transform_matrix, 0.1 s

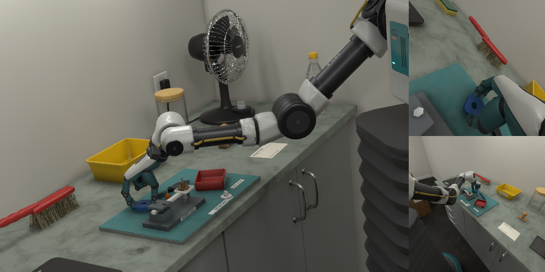R 658 -328 31, 0 1 -100, 92 -39 -1, 36, tips 15 22 124, 23 73 125, 6 73 125, -10 42 56, -22 42 51. Base. Camera 709 1344 742, -13 -94 -31, -97 18 -14
matrix: 0.387 0.922 -0.005 0.658 0.922 -0.387 0.008 -0.328 0.005 -0.008 -1.000 0.031; gripper: 0.036; thumb: 0.015 0.022 0.124; index: 0.023 0.073 0.125; middle: 0.006 0.073 0.125; ring: -0.010 0.042 0.056; little: -0.022 0.042 0.051
base: 0.000 0.000 0.000

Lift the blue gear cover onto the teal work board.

matrix: 0.388 0.922 -0.003 0.658 0.922 -0.388 0.007 -0.327 0.006 -0.005 -1.000 0.027; gripper: 0.022; thumb: 0.016 0.050 0.116; index: 0.022 0.058 0.122; middle: 0.006 0.058 0.121; ring: -0.011 0.042 0.057; little: -0.021 0.041 0.052
